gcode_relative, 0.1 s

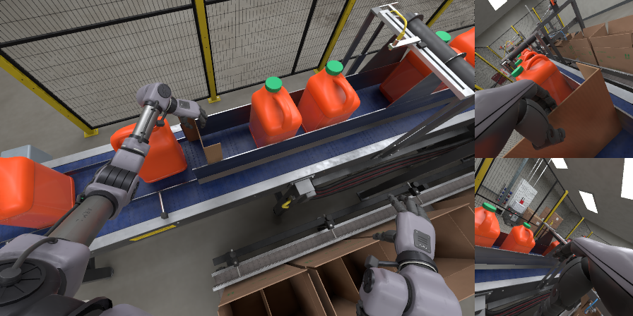R 460 -302 922, 43 0 -90, 90 0 43, 96, tips 15 -12 123, 26 105 124, 5 106 125, -16 106 122, -40 102 103. L 570 391 759, 5 -7 -100, -59 81 -8, 31, tips 15 -24 124, 23 -70 125, 5 -70 125, -13 -70 122, -33 -71 109. Base. Head 26 66. Camera 214 26 1498, 37 18 -91, 43 -90 0

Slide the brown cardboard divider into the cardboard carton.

T2 G91 G1 X0.0 Y0.0 Z0.0 A0.0 B0.0 C0.0 S27.6
T2 M100 (thumb) -0.1 -2.7 0.3
T2 M100 (index) 0.1 2.7 0.0
T2 M100 (middle) 0.0 3.2 -0.1
T2 M100 (ring) 0.2 2.4 0.0
T2 M100 (little) 0.6 2.4 0.0
